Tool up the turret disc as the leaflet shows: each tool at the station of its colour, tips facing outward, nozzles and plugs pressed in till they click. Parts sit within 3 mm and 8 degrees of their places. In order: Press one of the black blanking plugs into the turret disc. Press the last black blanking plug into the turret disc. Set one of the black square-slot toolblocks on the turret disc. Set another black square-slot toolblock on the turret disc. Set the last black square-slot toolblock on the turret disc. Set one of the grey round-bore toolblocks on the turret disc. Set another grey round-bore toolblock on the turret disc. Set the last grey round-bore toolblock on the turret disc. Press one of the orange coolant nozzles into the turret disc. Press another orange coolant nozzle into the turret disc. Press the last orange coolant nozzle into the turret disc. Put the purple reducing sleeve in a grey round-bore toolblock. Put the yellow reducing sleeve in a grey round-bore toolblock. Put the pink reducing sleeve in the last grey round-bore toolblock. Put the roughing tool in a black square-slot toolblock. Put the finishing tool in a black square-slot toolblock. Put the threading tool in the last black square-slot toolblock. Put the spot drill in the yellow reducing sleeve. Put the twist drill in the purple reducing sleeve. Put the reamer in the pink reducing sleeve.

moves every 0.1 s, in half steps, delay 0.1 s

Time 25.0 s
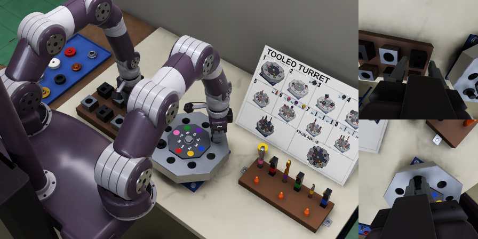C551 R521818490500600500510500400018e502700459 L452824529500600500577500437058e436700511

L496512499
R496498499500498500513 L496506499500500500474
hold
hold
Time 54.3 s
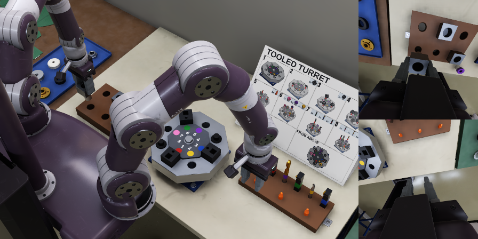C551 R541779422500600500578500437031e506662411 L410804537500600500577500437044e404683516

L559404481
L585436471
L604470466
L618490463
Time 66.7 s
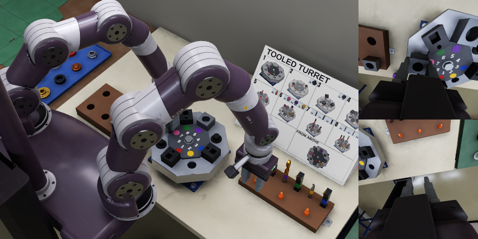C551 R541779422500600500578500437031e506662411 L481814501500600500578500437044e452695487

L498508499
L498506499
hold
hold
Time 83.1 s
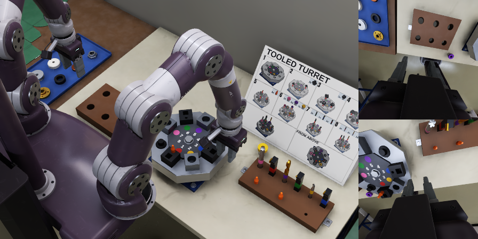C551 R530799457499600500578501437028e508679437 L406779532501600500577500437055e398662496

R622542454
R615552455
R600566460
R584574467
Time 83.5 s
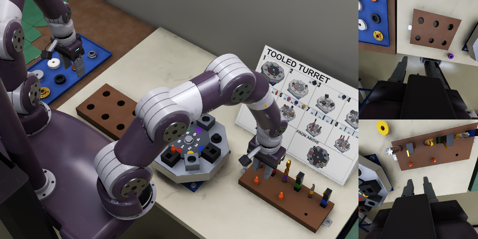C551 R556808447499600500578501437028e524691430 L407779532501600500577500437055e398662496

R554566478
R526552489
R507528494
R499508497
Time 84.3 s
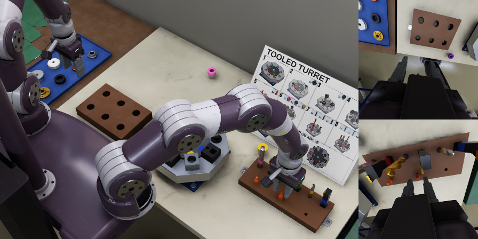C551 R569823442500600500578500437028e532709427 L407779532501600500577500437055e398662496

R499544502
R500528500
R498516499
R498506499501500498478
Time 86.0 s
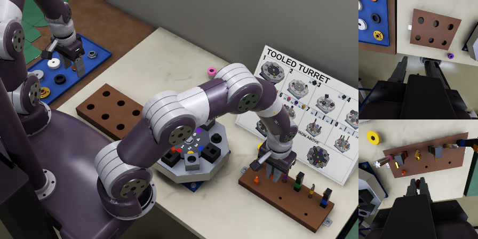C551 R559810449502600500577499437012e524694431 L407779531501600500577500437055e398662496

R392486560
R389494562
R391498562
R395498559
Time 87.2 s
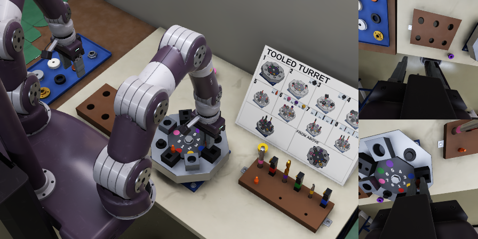C551 R513806476500600500578500437012e497686451 L407779532501600500577500437055e398662496

R498502499
R499506497
R500508496
R501508496
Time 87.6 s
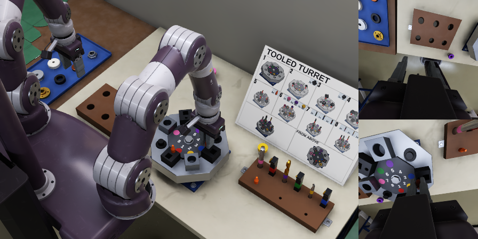C551 R513807476500600500578500437012e497686451 L406780532501600500577500437055e398662496

R501510498
R499510497
R499510497
R499514497
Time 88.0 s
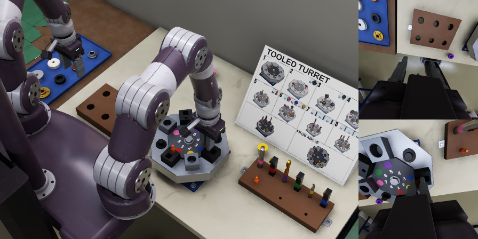C551 R513809476501600500578500437012e498688452 L406779532501600500577500437055e398662496

R499518497
R499520497
R499518497
R501500498
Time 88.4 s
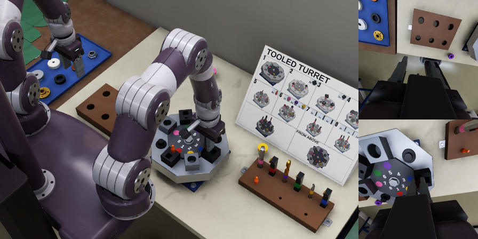C551 R513810476501600500578500437012e498689453 L406779532501600500577500437055e398662496

hold
hold
hold
R499500497
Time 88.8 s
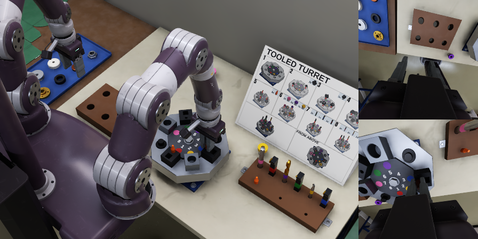C551 R513810476500600500578500437012e498689452 L407780532501600500577500437055e398662496

hold
R499500497500500500513
hold
R498490499
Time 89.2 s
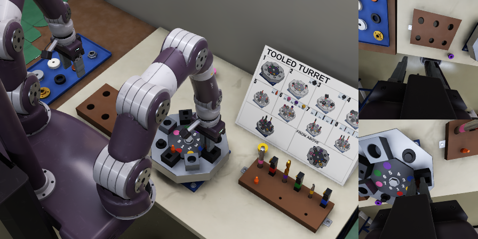C551 R513811476501600500578500437024e498689452 L406779532501600500577500437055e398662496

R498464499
R499442497
R500432496
R510442491499496502503
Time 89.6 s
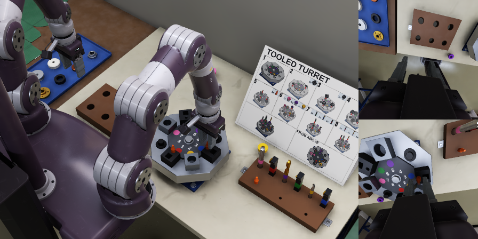C551 R513804476501600500578500437025e497684450 L407780532501600500577500437055e398662496

R535464482499490502500
R562490469500482500500
R591510456500474500500
R609528447500470500500
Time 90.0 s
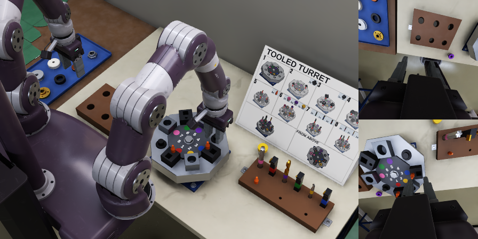C551 R520796472500600500582500443028e499678444 L406780532501600500577499437055e398662496

R611550443500468500500
R599570447499472497500
R579588458499478497500
R557592471501482498500
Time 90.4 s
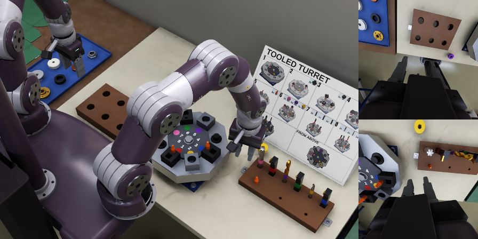C551 R543806461499600500593501462028e515689439 L407779532501600500577500437055e398662496

R533578483
R512552492500496496500
R501524496
hold
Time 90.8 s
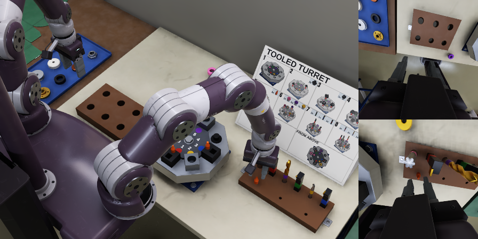C551 R551823457499600500596501470028e524704438 L407779532501600500577500437055e398662496

hold
hold
R498524499
R498546499
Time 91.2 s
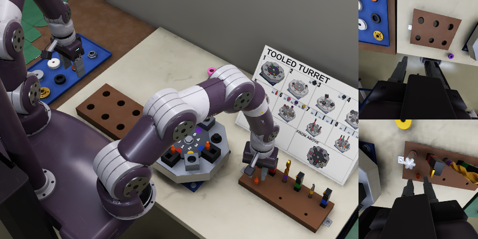C551 R551824457500600500596500471028e523705438 L407779532501600500577500437055e398662496

R498542499
R500528500
R498516499
R499508497500500500478
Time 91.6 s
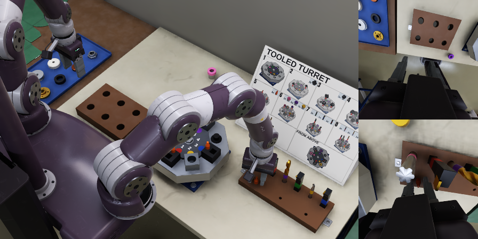C551 R551832457500600500596500471028e525713439 L407779532501600500577500437055e398662496

hold
hold
R498498499
R498494499
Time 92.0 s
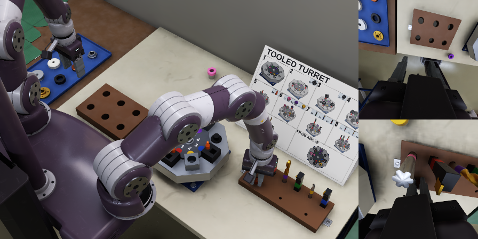C551 R551833457500600500596500471012e525714439 L407779532501600500577500437055e398662496

R498472499
R498448499
R496428500
R490420504500502500500
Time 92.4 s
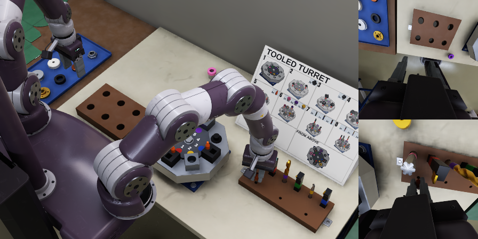C551 R551826457500600500596499471012e524709439 L407779532501600500577500437055e398662496

R468420526500508500500
R441430552499512502500
R419446573499516502500
R407464583499518502500
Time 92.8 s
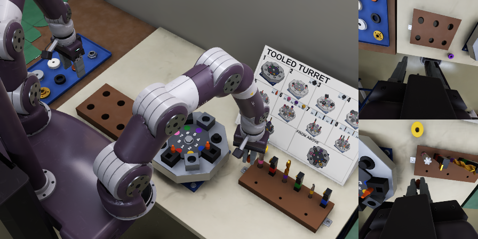C551 R542810465501600500593499464012e517694441 L407779531501600500577500437055e398662496

R398478589501520503500
R395486590501520503500
R395494590502520501500
R401498588502520501500
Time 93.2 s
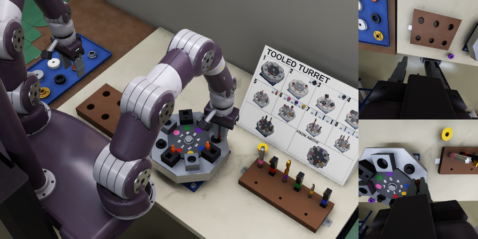C551 R521806484501600499587499451012e502690452 L406779532501600500577500437055e398662496

R401500588502520501500
R408500580501518503500
R428500562501514503500
R449500542502510501500
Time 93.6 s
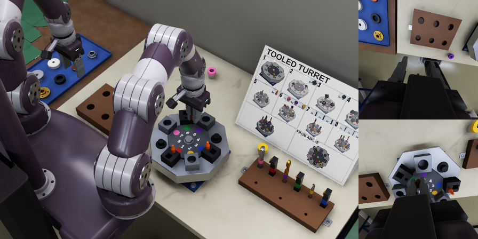C551 R501806502501600499580499439012e488693462 L406780532501600500577500437055e398662496

R475500520
hold
hold
R499498497
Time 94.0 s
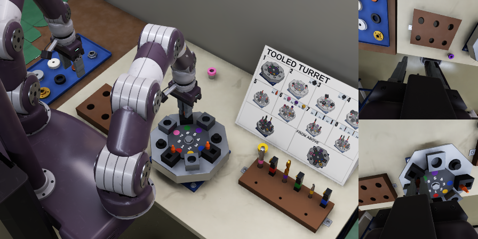C551 R496806507501600500578499437012e483695465 L406780532501600500577500437055e398662496

hold
R501504498
R501508498
R501510498
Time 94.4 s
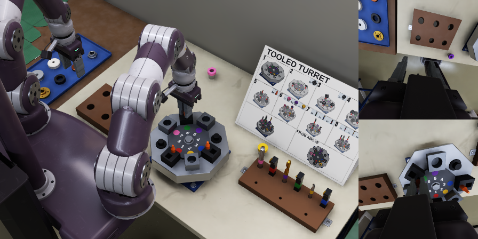C551 R496807507501600500578499437012e483695465 L406780532501600500577500437055e398662496

R501510498
R501510498
R501510498
R501512498
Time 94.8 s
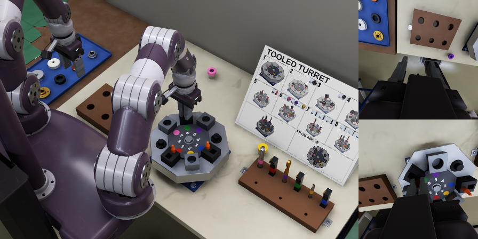C551 R496809507501600500578499437012e483697466 L406779532501600500577500437055e398662496

R501516498
R501518498
R501520498
R501500498
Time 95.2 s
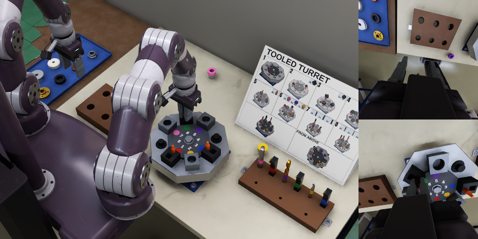C551 R496811507501600500578499437012e484699466 L406779532501600500577500437055e398662496

hold
hold
hold
hold
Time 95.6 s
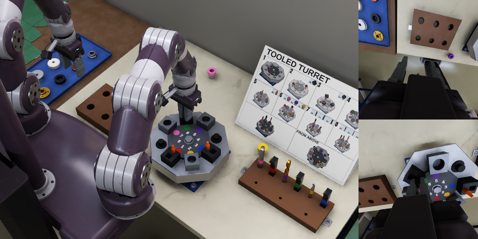C551 R496811507500600500578499437012e484698466 L406780532501600500577500437055e398662496

hold
R501500498500500500513
hold
hold
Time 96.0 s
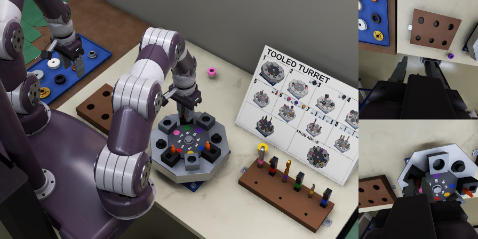C551 R496811507500600500578499437025e484698466 L406780532501600500577500437055e398662496

hold
R499496497
R499480497 L511492483
R499458497 L525486465
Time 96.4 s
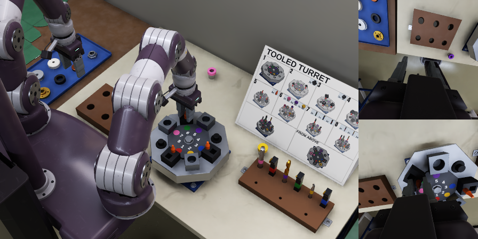C551 R496810507501600500578499437025e484698466 L407779531501600500577500437055e398662496

R500444496 L547490437
R501436496502500501531 L568504411
R518448492 L577522399
R537468487 L577540397
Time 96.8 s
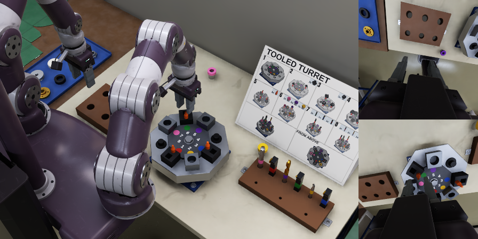C551 R496798507501600501578500437046e483690463 L418779517500600501577500437055e403660489

R568488482 L575560403
R598498476 L570578410498500499500
R615510470 L562594419
R618518467 L553604431
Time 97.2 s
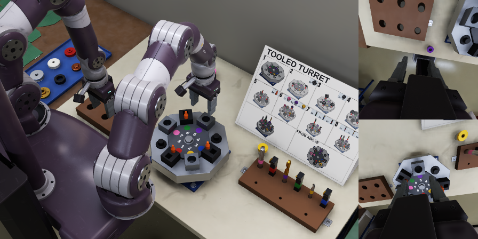C551 R513796502500600501578500437056e491688459 L434794497500600501577501437055e420667486

R619528466498502499500 L538612446501500498500
R617538467 L528614462
R607550469501500498500 L518596477
R602562472 L504572489
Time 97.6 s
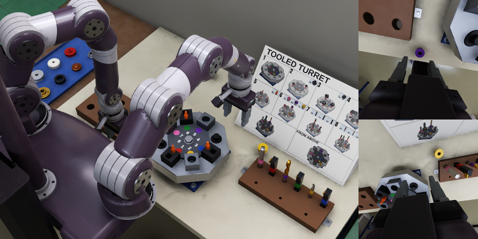C551 R539803496499600500577501436056e506697456 L442819486499600500577501437055e438689485

R587578476 L499542497
R568588482 L500514500
R544580487
R520560493
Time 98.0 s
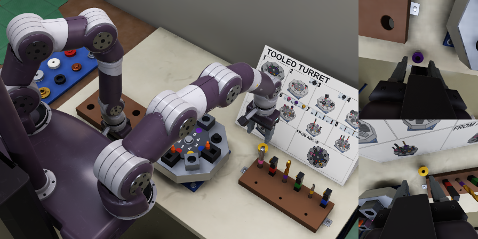C551 R557820491499600500577501437056e518717453 L443827486500600500577500437055e442700485

R505534498
R498512499
hold
hold
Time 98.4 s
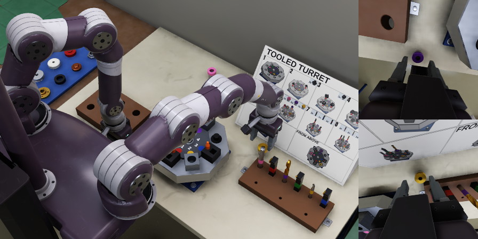C551 R558827490500600500577500437056e519726452 L443827485501600500577500437055e442699485

R498500499
hold
R498498499
L497498501
hold
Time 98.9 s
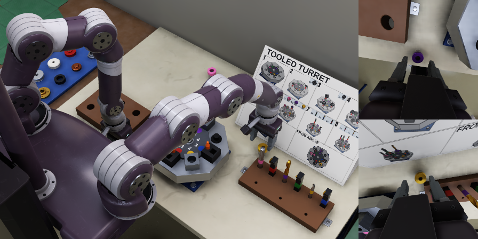C551 R558827491500600500577500437056e519727452 L443827485501600500577500437055e442700485

hold
R502502494
R506508490 L498502499
R506518491 L500518500
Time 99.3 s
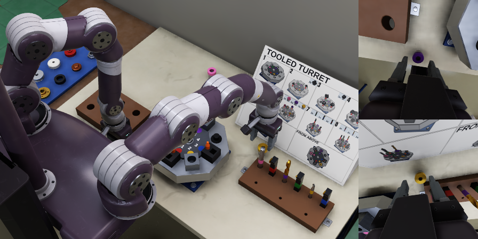C551 R559827490500600500577500437056e519727452 L443827486501600500577500437055e442699485

R501524496 L500532500
R498522499 L499528502
R497516501 L497520501
R498508499 L498512499
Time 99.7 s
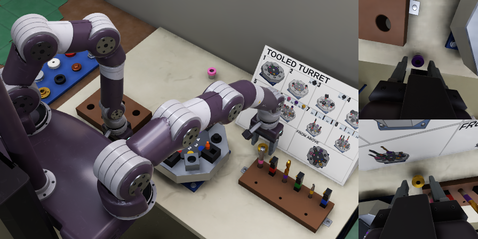C551 R560832489500600500577500437056e520732451 L443832486501600500577500437055e443705486

R497502497500500500466 L499506497500500500467
hold
L498498499
hold
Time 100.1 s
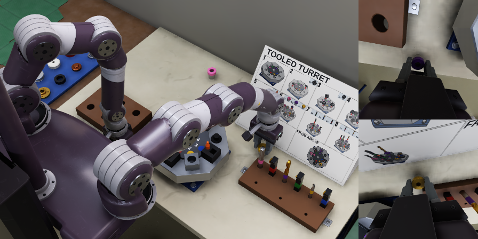C551 R560833489500600500577500437033e520734451 L443834486500600500577500437033e444707487

R498494499 L497494501
R496474499 L501472503
R493446497 L506448511
R481416493 L523436535
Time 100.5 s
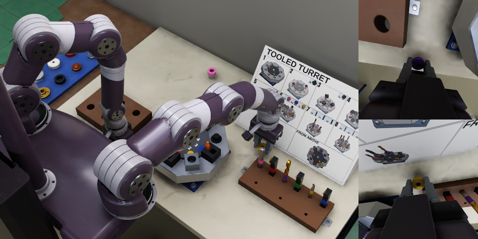C551 R560832489500600500577500437033e520731451 L443832487501600500577500437033e443704487

R467394487 L541436564
R452396481 L554458582
R442406477 L561482591
R429416472 L565496597
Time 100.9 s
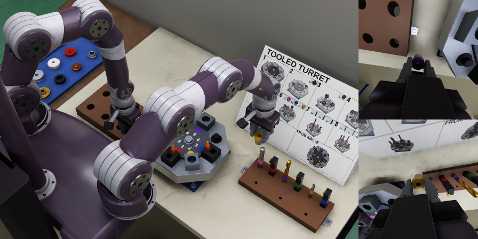C551 R553812487501600501577500437033e517707451 L451820499500600500577500437033e440694491

R413420463 L574498607
R399434458 L575498609
R387450453 L574498611
R382470451 L573498609
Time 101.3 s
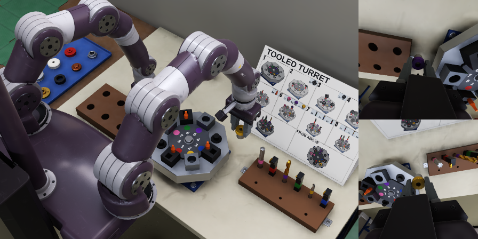C551 R536796480501600501577500437033e506685446 L467819521499600499577500437033e442700500

R380484450 L572498606
R385504452 L561500589
R397526455 L543500565
R423538465 L525500536
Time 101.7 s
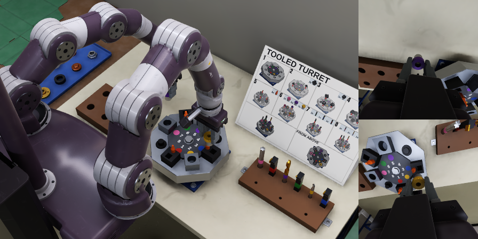C551 R511793470501600501577500437033e493674442 L481819543499600499578500437033e445714509

R457540479e489512511 L510498513501500496500e513494516
R480530490
R493514497500500500500
hold
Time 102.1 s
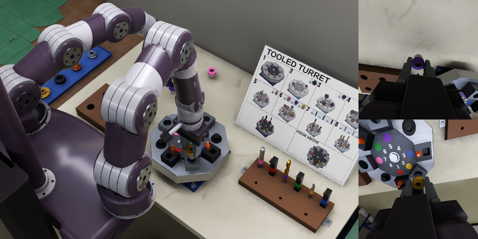C551 R500801465500600500577500437033e489678445 L485819548501600500578499437033e447716512

hold
R499496497
hold
R501498498
